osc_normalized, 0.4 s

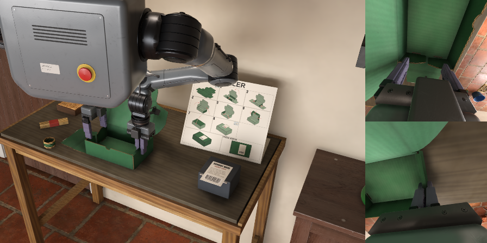R 286 -44 69, 0 2 -100, -21 -98 -2, 9. L 345 168 89, 1 0 -100, -97 22 -1, 86. Base. Camera -844 -468 927, 83 19 -52, 24 -97 2

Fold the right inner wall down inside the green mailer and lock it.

[0.000, 0.000, 0.000, 0.000, 0.000, 0.000, 0.83, 0.000, 0.000, 0.000, 0.000, 0.000, 0.000, -0.85, 0.000, 0.000, 0.000]
